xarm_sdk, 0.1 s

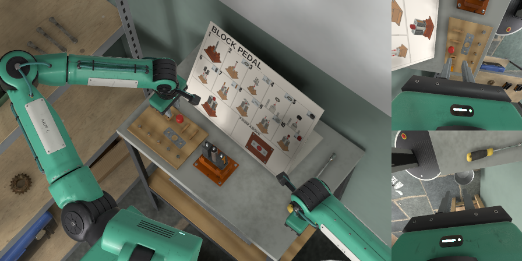R 425 -144 203, -1 1 -100, 100 0 -1, 29. L 474 363 131, 0 -1 -100, -100 -1 0, 26. Base. Camera -24 -319 1857, 26 31 -91, 65 -75 -7
right.set_servo_cartesian([425.5, -144.0, 203.0, -179.3, -0.5, 90.1])
right.set_gripper_position(222)
left.set_servo_cartesian([474.2, 363.2, 131.2, -179.9, -0.5, -89.1])
left.set_gripper_position(200)
base.move(0.0, 0.0, 0.0)

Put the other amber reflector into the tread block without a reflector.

right.set_servo_cartesian([425.4, -144.0, 203.0, -179.3, -0.5, 90.1])
left.set_servo_cartesian([478.2, 408.9, 118.5, -179.8, -0.1, -89.1])
base.move(0.2, 0.1, 0.0)
